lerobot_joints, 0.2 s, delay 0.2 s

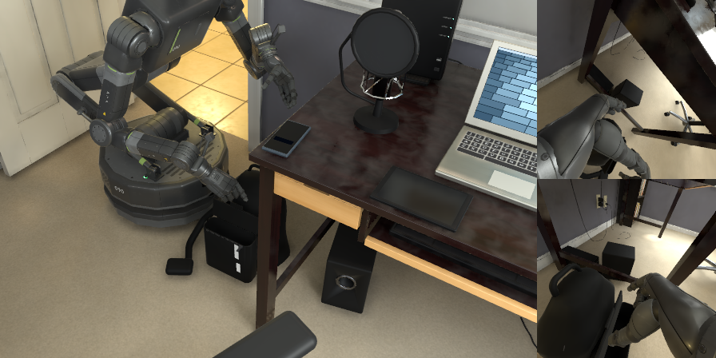R joints 12 14 0 113 33 -55 8, 481 -183 367, 0 41 -91, 100 1 1, 60, tips 15 -5 124, 15 98 126, 6 44 75, -10 40 66, -22 40 59. L joints 43 22 -29 143 -161 92 -55, 509 51 638, 35 -85 -39, -65 -52 56, 96, tips 15 12 123, 21 -106 124, 4 -106 125, -13 -107 122, -28 -104 102. Torso joints 16. Camera 1256 -1210 1506, -40 65 -64, 84 54 2
{"right_j1.pos": 12.3, "right_j2.pos": 14.3, "right_j3.pos": -0.5, "right_j4.pos": 112.6, "right_j5.pos": 32.9, "right_j6.pos": -55.1, "right_j7.pos": 8.3, "right_grip.pos": 63, "right_thumb_x.pos": 15.3, "right_thumb_y.pos": -4.5, "right_thumb_z.pos": 124.5, "right_index_x.pos": 15.4, "right_index_y.pos": 98.2, "right_index_z.pos": 125.7, "right_middle_x.pos": 6.2, "right_middle_y.pos": 43.5, "right_middle_z.pos": 74.6, "right_ring_x.pos": -9.9, "right_ring_y.pos": 40.1, "right_ring_z.pos": 66.1, "right_little_x.pos": -21.8, "right_little_y.pos": 39.7, "right_little_z.pos": 58.7, "left_j1.pos": 43.3, "left_j2.pos": 22.0, "left_j3.pos": -28.7, "left_j4.pos": 143.2, "left_j5.pos": -161.2, "left_j6.pos": 92.1, "left_j7.pos": -55.1, "left_grip.pos": 100, "left_thumb_x.pos": 15.0, "left_thumb_y.pos": 12.0, "left_thumb_z.pos": 123.1, "left_index_x.pos": 21.1, "left_index_y.pos": -105.6, "left_index_z.pos": 124.2, "left_middle_x.pos": 4.0, "left_middle_y.pos": -106.2, "left_middle_z.pos": 125.3, "left_ring_x.pos": -12.6, "left_ring_y.pos": -106.9, "left_ring_z.pos": 121.5, "left_little_x.pos": -28.2, "left_little_y.pos": -104.4, "left_little_z.pos": 102.2, "t1.pos": 15.9}

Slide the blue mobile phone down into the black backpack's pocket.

{"right_j1.pos": 23.5, "right_j2.pos": 15.0, "right_j3.pos": -3.4, "right_j4.pos": 126.8, "right_j5.pos": 18.8, "right_j6.pos": -79.7, "right_j7.pos": 16.3, "right_grip.pos": 62, "right_thumb_x.pos": 15.3, "right_thumb_y.pos": -4.0, "right_thumb_z.pos": 124.5, "right_index_x.pos": 15.3, "right_index_y.pos": 97.6, "right_index_z.pos": 125.9, "right_middle_x.pos": 6.1, "right_middle_y.pos": 43.5, "right_middle_z.pos": 74.7, "right_ring_x.pos": -10.0, "right_ring_y.pos": 40.4, "right_ring_z.pos": 65.8, "right_little_x.pos": -20.8, "right_little_y.pos": 38.7, "right_little_z.pos": 59.9, "left_j1.pos": 43.2, "left_j2.pos": 22.0, "left_j3.pos": -28.8, "left_j4.pos": 143.3, "left_j5.pos": -161.4, "left_j6.pos": 92.2, "left_j7.pos": -55.0, "left_grip.pos": 100, "left_thumb_x.pos": 15.0, "left_thumb_y.pos": 11.9, "left_thumb_z.pos": 123.1, "left_index_x.pos": 21.1, "left_index_y.pos": -105.6, "left_index_z.pos": 124.2, "left_middle_x.pos": 4.0, "left_middle_y.pos": -106.2, "left_middle_z.pos": 125.3, "left_ring_x.pos": -12.6, "left_ring_y.pos": -106.9, "left_ring_z.pos": 121.5, "left_little_x.pos": -28.2, "left_little_y.pos": -104.4, "left_little_z.pos": 102.2, "t1.pos": 15.9}
